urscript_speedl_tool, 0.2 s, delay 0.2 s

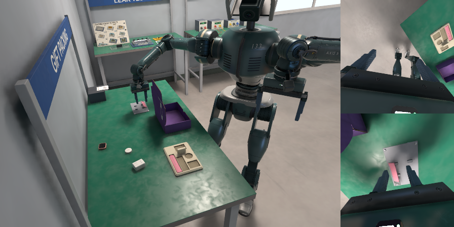R -223 662 1240, 0 100 1, -94 0 -34, 48. L 331 400 621, 0 100 0, -84 0 54, 110. Base. Camera 718, -3 53 85, 100 6 0

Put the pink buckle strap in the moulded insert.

speedl(in_tool([-0.005, -0.014, -0.001, 0.00, 0.00, 0.00]), a=5) # right
rq_move(143) # right
speedl(in_tool([0.000, 0.000, 0.000, 0.00, 0.00, 0.00]), a=5) # left
rq_move(0) # left
set_base([0.000, 0.000, 0.00])
